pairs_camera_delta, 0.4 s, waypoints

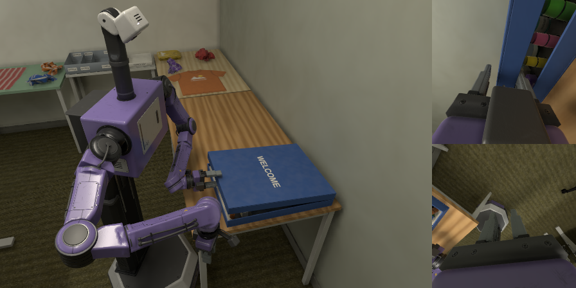R -24 363 945, 0 81 59, -31 56 -76, 30. L 12 163 1362, 97 -8 24, -7 81 58, 55. Base. Camera 1056, 0 -80 -59

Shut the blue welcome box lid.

R: position x=+0 y=+0 z=+0 | L: position x=-2 y=+5 z=+4 rotation rx=+0.0 ry=-0.1 rz=+0.2 grip=-1 | base forward=+0 left=+0 turn_left=+0.0
